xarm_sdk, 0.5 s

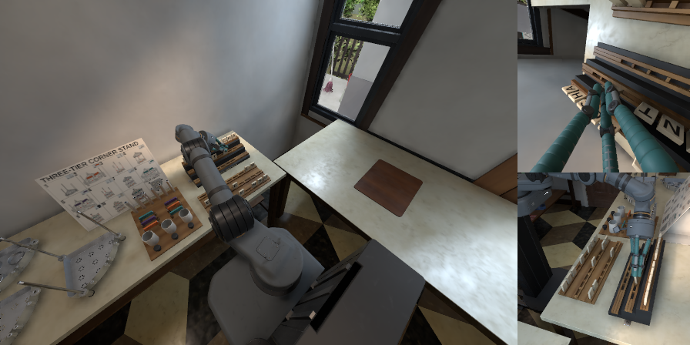R 744 -248 112, 8 -67 -73, -82 38 -43, 10. Base. Camera -2 119 824, 49 -42 -76, -65 -76 0
arm.set_servo_cartesian([743.6, -248.2, 111.9, -149.6, -31.6, -132.0])
arm.set_gripper_position(69)
base.move(0.0, 0.0, 0.0)

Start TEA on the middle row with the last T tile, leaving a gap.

arm.set_servo_cartesian([747.5, -242.9, 106.1, -146.6, -34.4, -133.3])
arm.set_gripper_position(52)
base.move(0.1, 0.1, 0.0)
